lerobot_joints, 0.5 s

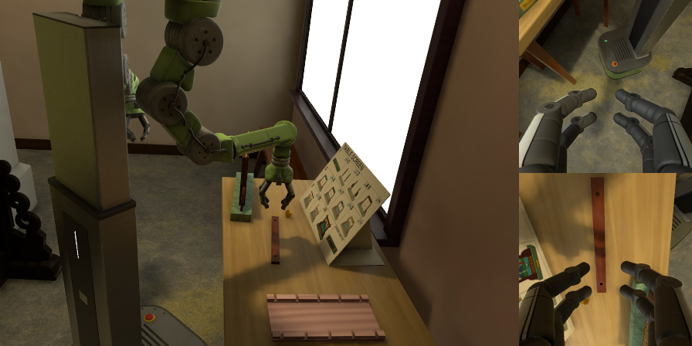R joints 13 -31 57 68 143 115 0, 398 -268 135, 0 1 -100, -63 77 1, 40, tips 18 -28 147, 18 28 147, -18 28 147, -18 -28 146. L joints 51 17 34 33 130 149 49, 352 464 158, -17 -49 -85, -94 34 -1, 24, tips 19 20 146, 18 -20 147, -18 -20 146, -18 20 147. Torso joints 847. Base. Camera -624 -1000 842, 71 56 -43, 65 -75 8
{"right_j1.pos": 13.0, "right_j2.pos": -31.2, "right_j3.pos": 57.1, "right_j4.pos": 67.5, "right_j5.pos": 142.5, "right_j6.pos": 114.6, "right_j7.pos": -0.2, "right_grip.pos": 32, "right_thumb_x.pos": 18.4, "right_thumb_y.pos": -27.8, "right_thumb_z.pos": 146.6, "right_index_x.pos": 18.4, "right_index_y.pos": 28.4, "right_index_z.pos": 147.0, "right_middle_x.pos": -18.4, "right_middle_y.pos": 27.9, "right_middle_z.pos": 146.8, "right_ring_x.pos": -18.4, "right_ring_y.pos": -27.8, "right_ring_z.pos": 146.4, "left_j1.pos": 51.1, "left_j2.pos": 16.6, "left_j3.pos": 33.7, "left_j4.pos": 33.4, "left_j5.pos": 129.9, "left_j6.pos": 149.0, "left_j7.pos": 49.5, "left_grip.pos": 19, "left_thumb_x.pos": 18.7, "left_thumb_y.pos": 19.9, "left_thumb_z.pos": 146.4, "left_index_x.pos": 18.4, "left_index_y.pos": -19.7, "left_index_z.pos": 146.8, "left_middle_x.pos": -18.4, "left_middle_y.pos": -19.6, "left_middle_z.pos": 146.4, "left_ring_x.pos": -18.4, "left_ring_y.pos": 19.6, "left_ring_z.pos": 146.5, "t1.pos": 847.3, "forward.pos": 0.0, "left.pos": 0.0, "turn_left.pos": 0.0}

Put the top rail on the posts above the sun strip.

{"right_j1.pos": 17.7, "right_j2.pos": -26.2, "right_j3.pos": 47.3, "right_j4.pos": 63.1, "right_j5.pos": 148.8, "right_j6.pos": 101.8, "right_j7.pos": 1.7, "right_grip.pos": 32, "right_thumb_x.pos": 18.4, "right_thumb_y.pos": -27.9, "right_thumb_z.pos": 146.5, "right_index_x.pos": 18.4, "right_index_y.pos": 28.5, "right_index_z.pos": 147.0, "right_middle_x.pos": -18.4, "right_middle_y.pos": 28.0, "right_middle_z.pos": 146.8, "right_ring_x.pos": -18.4, "right_ring_y.pos": -27.9, "right_ring_z.pos": 146.3, "left_j1.pos": 51.1, "left_j2.pos": 16.6, "left_j3.pos": 33.7, "left_j4.pos": 33.4, "left_j5.pos": 129.9, "left_j6.pos": 149.0, "left_j7.pos": 49.5, "left_grip.pos": 19, "left_thumb_x.pos": 19.0, "left_thumb_y.pos": 19.3, "left_thumb_z.pos": 146.8, "left_index_x.pos": 18.4, "left_index_y.pos": -19.8, "left_index_z.pos": 146.7, "left_middle_x.pos": -18.4, "left_middle_y.pos": -19.3, "left_middle_z.pos": 146.2, "left_ring_x.pos": -18.4, "left_ring_y.pos": 19.9, "left_ring_z.pos": 146.6, "t1.pos": 847.3, "forward.pos": 0.1, "left.pos": 0.1, "turn_left.pos": 0.0}
